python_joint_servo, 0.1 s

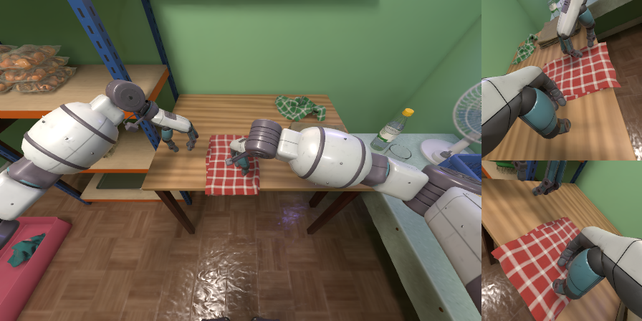R joints 81 38 -72 122 37 -81 53, 608 -3 842, -7 -5 -100, 91 40 -8, 32, tips 22 33 153, 30 85 154, 6 87 154. L joints 68 51 -39 106 79 -78 -30, 676 231 884, -3 9 -100, -37 93 9, 30, tips 22 -33 153, 30 -84 154, 6 -84 154. Torso joints 437. Base. Head 0 52. Camera 212 0 1384, 62 0 -78, 0 -100 0
right.servo_j([1.422, 0.663, -1.257, 2.137, 0.649, -1.414, 0.932])
right.gripper.move(0.032)
right.move_thumb(0.022, 0.033, 0.153)
right.move_index(0.030, 0.085, 0.154)
right.move_middle(0.006, 0.087, 0.154)
left.servo_j([1.183, 0.884, -0.672, 1.855, 1.385, -1.356, -0.523])
left.gripper.move(0.030)
left.move_thumb(0.022, -0.033, 0.153)
left.move_index(0.030, -0.084, 0.154)
left.move_middle(0.006, -0.084, 0.154)
torso.move(0.437)
base.move(0.000, 0.000, 0.000)
head.move(0.001, 0.902)

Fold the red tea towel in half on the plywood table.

right.servo_j([1.443, 0.630, -1.268, 2.110, 0.725, -1.387, 0.827])
right.gripper.move(0.040)
right.move_thumb(0.021, 0.027, 0.153)
right.move_index(0.030, 0.088, 0.154)
right.move_middle(0.006, 0.089, 0.154)
left.servo_j([1.225, 0.823, -0.723, 1.791, 1.377, -1.402, -0.620])
left.move_thumb(0.021, -0.033, 0.153)
